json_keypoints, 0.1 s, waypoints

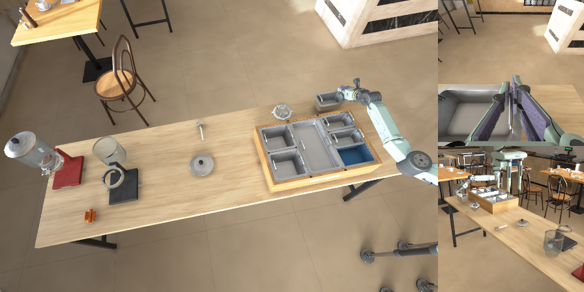R 1020 294 132, 82 -1 -58, -1 -100 0, 5. Base. Camera 206 1133 1194, 49 -3 -87, -19 -98 -7
{"arm": {"points": [922.1, 294.5, 200.8, 1020.2, 306.3, 131.6, 1020.1, 281.4, 131.7]}, "base": [0.0, 0.0, 0.000]}

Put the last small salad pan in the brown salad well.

{"arm": {"points": [920.7, 294.5, 207.2, 1019.2, 304.3, 138.7, 1019.1, 284.3, 138.6]}, "base": [0.6, 0.2, 0.000]}
